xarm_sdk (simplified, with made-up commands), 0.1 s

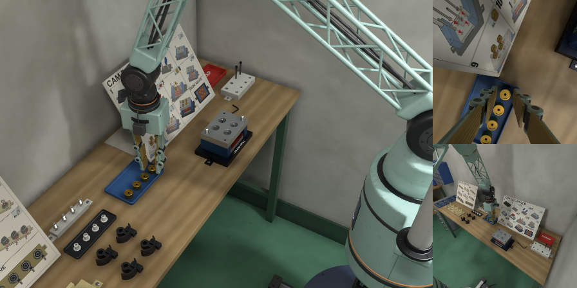R 758 158 40, 0 0 -100, -97 -25 0, 38. Camera 54 994 1122, 36 -64 -68, -87 -50 1
arm.set_servo_cartesian([758.3, 158.2, 40.2, -179.9, -0.1, -75.4])
arm.set_gripper_position(182)

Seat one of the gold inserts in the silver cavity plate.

arm.set_servo_cartesian([758.3, 158.2, 40.2, -179.8, -0.1, -75.4])
arm.set_gripper_position(71)
